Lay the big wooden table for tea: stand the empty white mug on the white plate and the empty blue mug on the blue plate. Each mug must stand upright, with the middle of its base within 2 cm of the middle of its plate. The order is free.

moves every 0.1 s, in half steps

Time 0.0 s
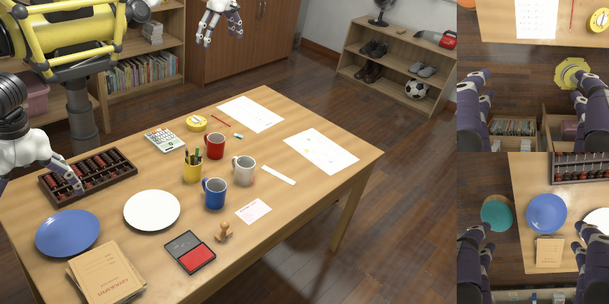C538 R373700436500600500578500563202t529383735i529616735m471616735r471384735e264639474 L499680716500600500428500431202t529617735i529383734m471383734r471617734e441591818

Rt500501500i500499500m500499500r500501500
R517502508t500512500i500488500m500488500r500512500
R542502520500500497500
R573506533501500496500t500510499i500490499m500490499r500511499
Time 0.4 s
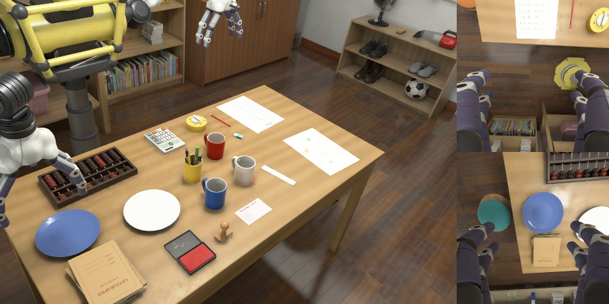C538 R378701439501600500578499563184t529395735i529605735m471605735r471395735e266639474 L499679715500600500428500431202t529617735i529383734m471383734r471617734e441591818

R592506542500500494500t500506499i500490499m500490499r500510499
R603508547501498493500t500506500i500489500m500489500r500511500
R603506547500498492500t500506500i500488500m500488500r500512500
R602506546501498490500t500507500i500488500m500488500r500513500
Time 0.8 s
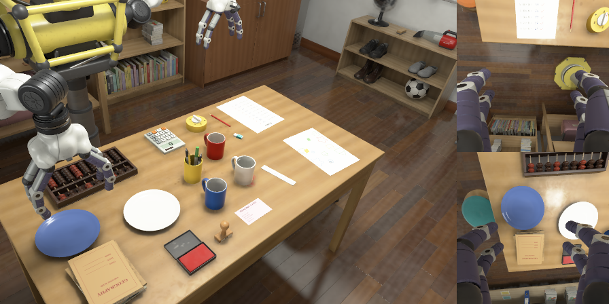C538 R400702449505600501577495563163t529403734i529591735m471591735r471409735e281640475 L499680715500600500428500431202t529617735i529383734m471383734r471617734e441591818

R602508546501500490500t500508500i500488500m500488500r500512500
R602510546500500492500t500508500i500488500m500488500r500512500e570500513
R605510549500498492500t500509500i500488500m500488500r500512500e569496518
R603508547500498492500t500509500i500488500m500488500r500512500e567502519
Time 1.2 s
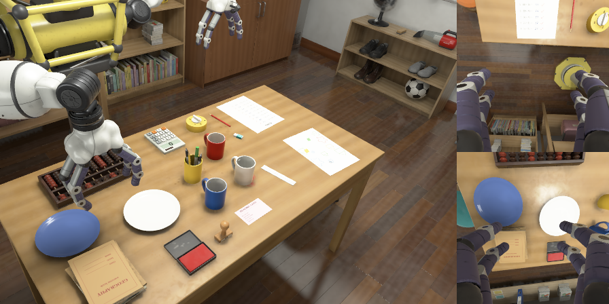C538 R421704459510600503577491564137t529414734i529576734m471576734r471424734e296640478 L499680716500600500428500431202t529617735i529383734m471383734r471617734e441591818

R605508546500500489500t500510500i500488500m500488500r500512500
R605510546500500489500t500510500i500495500m500495500r500505500
R602512546500500489500t500510500i500495500m500495500r500505500
R603512547501498490500t500510500i500497500m500497500
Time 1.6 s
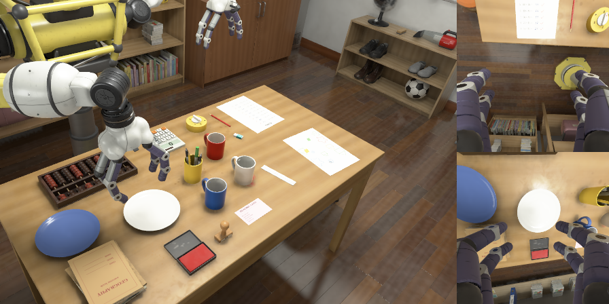C538 R442706469515599504576486563115t529427734i529568734m471568734r471433734e313641484 L499680716500600500428500431202t529617735i529383734m471383734r471617734e441591818

R605512546500498489500t500510500
R606512547500500489500t500505500i500488499m500488499r500511499
R602510546498500490500t500503500i500499500m500499500r500501500
R605512546498500490500
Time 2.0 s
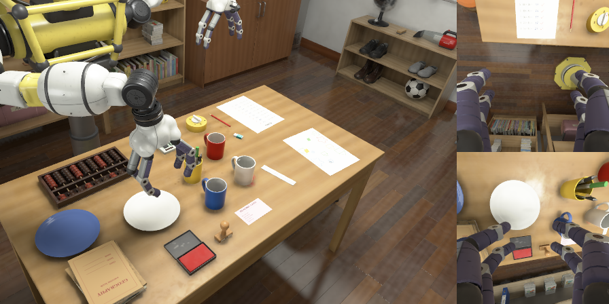C538 R464709479520598506575481564102t529434734i529562734m471562734r471438734e330643492 L499679715500600500428500431202t529617735i529383734m471383734r471617734e441591818

R605514546498500490500
R605514546498500490500
R605512546497500489500
R605514546497500489500
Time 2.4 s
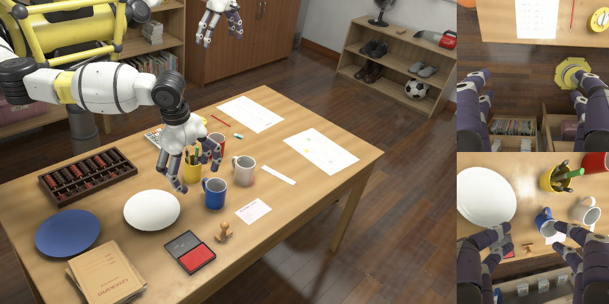C538 R485712489524597507573477564105t529435734i529565734m471565734r471435734e348645505 L499680716500600500428500431202t529617735i529383734m471383734r471617734e441591818

R605516546497500489500
R590520538497500489500
R569526529
R540522513496502493500
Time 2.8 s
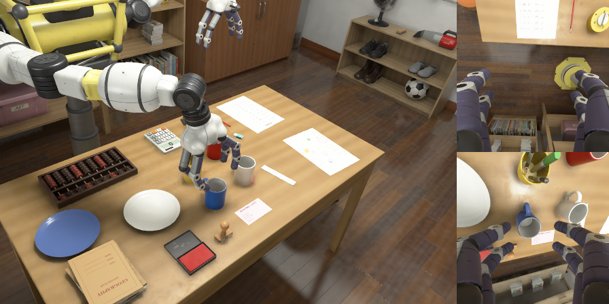C538 R501716497528596507572474564105t529435734i529565734m471565734r471435734e364648522 L499680716500600500428500431202t529617735i529383734m471383734r471617734e441591818

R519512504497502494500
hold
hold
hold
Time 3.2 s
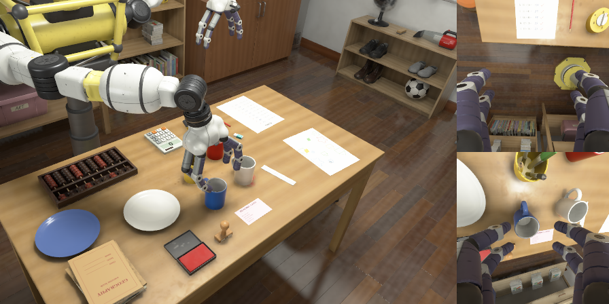C538 R503717497530595506572473564105t529435734i529565734m471565734r471435734e365649522 L499679716500600500428500431202t529617735i529383734m471383734r471617734e441591818

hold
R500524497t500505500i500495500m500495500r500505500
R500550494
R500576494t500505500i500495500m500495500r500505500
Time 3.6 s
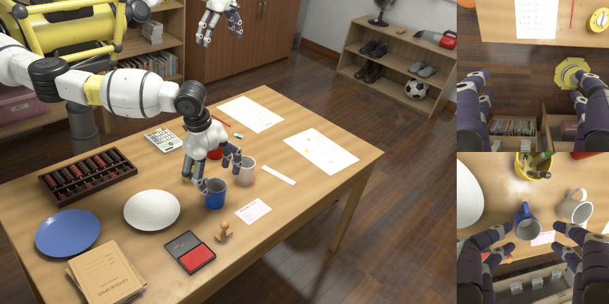C538 R503723496530595506572473564097t529439734i529561734m471561734r471439734e364651522 L499680716500600500428500431202t529617735i529383734m471383734r471617734e441591819

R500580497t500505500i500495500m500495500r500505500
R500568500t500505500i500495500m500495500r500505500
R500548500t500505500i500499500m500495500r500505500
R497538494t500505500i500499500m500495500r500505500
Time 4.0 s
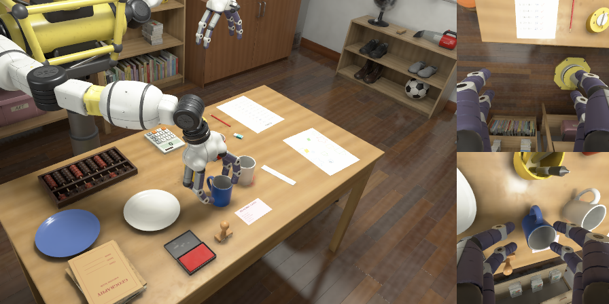C538 R504733497532594507571471564092t529445734i529563735m471559733r471445734e363658519 L499679716500600499428500431202t529617735i529383734m471383734r471617734e441591819

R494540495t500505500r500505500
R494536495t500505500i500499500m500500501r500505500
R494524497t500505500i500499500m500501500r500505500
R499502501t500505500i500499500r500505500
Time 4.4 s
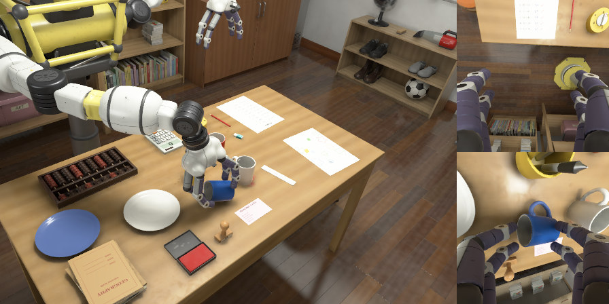C538 R503737496532595507571471564090t529451735i529567734m471560734r471450735e362660519 L499680715500600500428500431202t529617735i529383734m471383734r471617734e441591818

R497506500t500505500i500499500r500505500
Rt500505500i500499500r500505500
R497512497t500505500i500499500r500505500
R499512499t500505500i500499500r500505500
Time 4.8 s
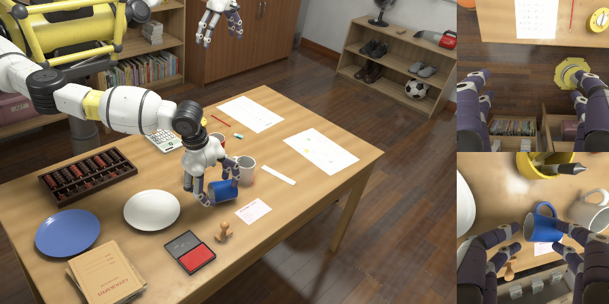C538 R503738496532594507571471564086t529457735i529569734m471564734r471456735e362661518 L499679716500600500428500431202t529617735i529383734m471383734r471617734e441592819

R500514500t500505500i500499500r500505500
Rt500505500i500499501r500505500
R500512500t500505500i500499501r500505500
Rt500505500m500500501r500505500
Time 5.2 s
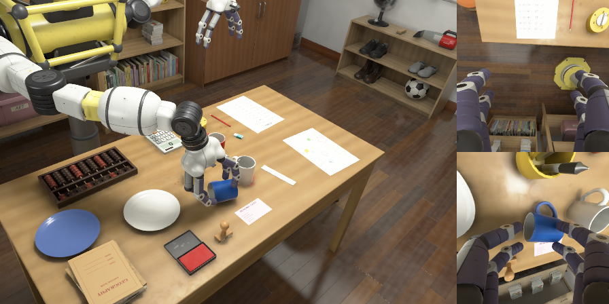C538 R503738496532594508571470564081t529464734i529570734m471564734r471462734e361661518 L499679716500600500428500431202t529617735i529383734m471383734r471617734e441592819

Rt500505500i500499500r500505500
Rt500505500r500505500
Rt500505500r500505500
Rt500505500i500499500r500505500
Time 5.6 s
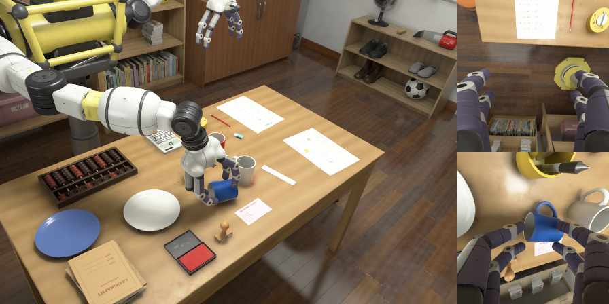C538 R503738496533594507571470564074t529471734i529570734m471564734r471468734e361661518 L499679716500600500428500431202t529617735i529383734m471383734r471617734e441591819

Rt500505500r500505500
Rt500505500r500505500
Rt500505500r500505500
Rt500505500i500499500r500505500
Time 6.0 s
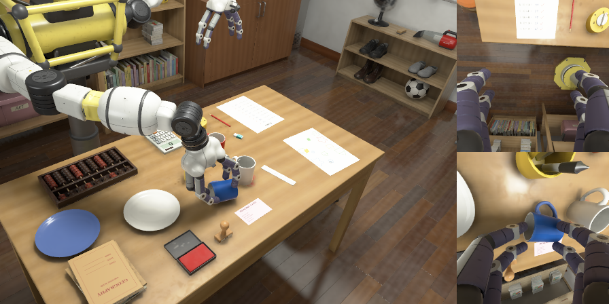C538 R503738496532594507571471564068t529477734i529571734m471565734r471474734e361661518 L499679716500600500428500431202t529617735i529383734m471383734r471617734e441591819

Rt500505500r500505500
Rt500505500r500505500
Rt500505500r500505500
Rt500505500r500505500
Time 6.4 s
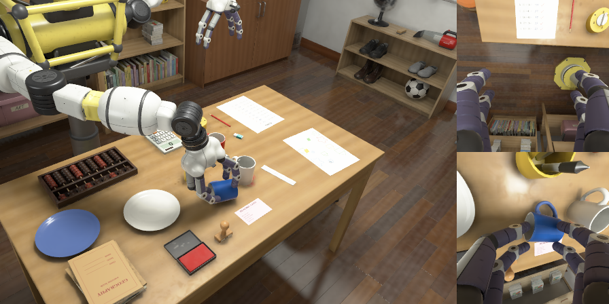C538 R503738496532594507571471564062t529483734i529571734m471565734r471480734e361661518 L499679716500600500428500431202t529617735i529383734m471383734r471617734e441591819

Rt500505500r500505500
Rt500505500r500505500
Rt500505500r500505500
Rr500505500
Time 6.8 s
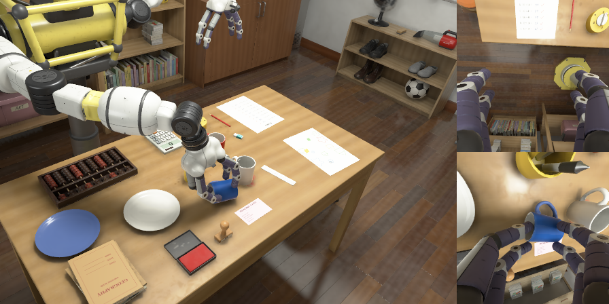C538 R503738496532594507571471564057t529489734i529571734m471565734r471485735e361661518 L499679716500600500428500431202t529617735i529383734m471383734r471617734e441591819

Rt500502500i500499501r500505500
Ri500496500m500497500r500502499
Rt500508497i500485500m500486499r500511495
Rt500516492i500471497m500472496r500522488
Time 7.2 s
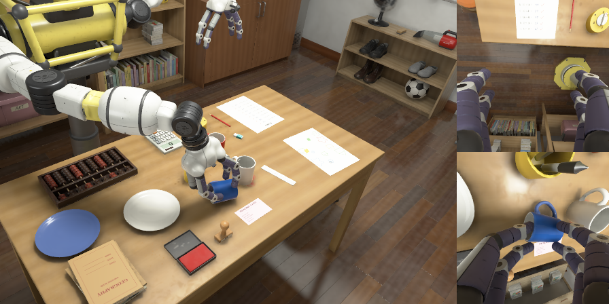C538 R503738496533594507571471564052t529493734i529571734m471564734r471491733e362661518 L499679716500600500428500431202t529617735i529383734m471383734r471617734e441591819

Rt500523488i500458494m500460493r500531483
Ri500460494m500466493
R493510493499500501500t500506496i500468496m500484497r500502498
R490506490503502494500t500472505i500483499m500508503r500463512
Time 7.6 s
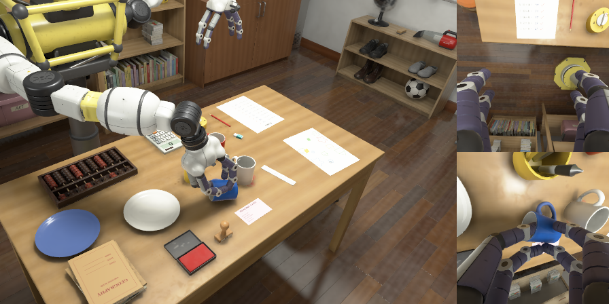C538 R504737497535593509570467564032t530501729i529559734m471533729r471512721e360661516 L499680716500600499428500431202t529617735i529383734m471383734r471617734e441592819

R481504485504502490500t500451507i500497501m500523505r500440515
R475502485504500487500t500450504i500505501m500528505r500435511
R467500486504500487500i500507501m500525503r500455503
R458494486505500489500t500482499m500511501r500478500
